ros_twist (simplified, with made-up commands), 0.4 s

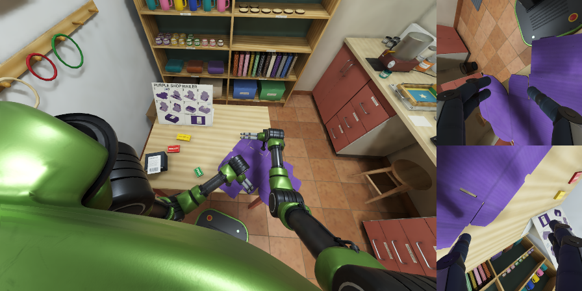R 673 31 898, 19 72 -67, -53 65 55, 126, tips 0 -75 146, 12 74 147, -12 74 147. L 348 -32 883, -17 -54 -83, 40 73 -56, 60, tips 0 39 145, 12 -38 147, -12 -38 147. Base. Camera 95 26 1710, 46 19 -86, 38 -93 0

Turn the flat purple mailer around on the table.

right_twist: {linear: {x: 0.042, y: 0.040, z: -0.083}, angular: {x: 0.05, y: -0.02, z: -0.01}}
right_gripper: {position: 0.126}
right_thumb: {thumb_x: 0.000, thumb_y: 0.000, thumb_z: 0.000}
right_index: {index_x: 0.000, index_y: 0.000, index_z: 0.000}
right_middle: {middle_x: 0.000, middle_y: 0.000, middle_z: 0.000}
left_twist: {linear: {x: -0.039, y: -0.040, z: -0.082}, angular: {x: 0.02, y: 0.06, z: -0.02}}
left_gripper: {position: 0.060}
left_thumb: {thumb_x: 0.000, thumb_y: 0.000, thumb_z: 0.000}
left_index: {index_x: 0.000, index_y: 0.000, index_z: 0.000}
left_middle: {middle_x: 0.000, middle_y: 0.000, middle_z: 0.000}
cmd_vel: {linear: {x: 0.000, y: 0.000}, angular: {z: 0.000}}
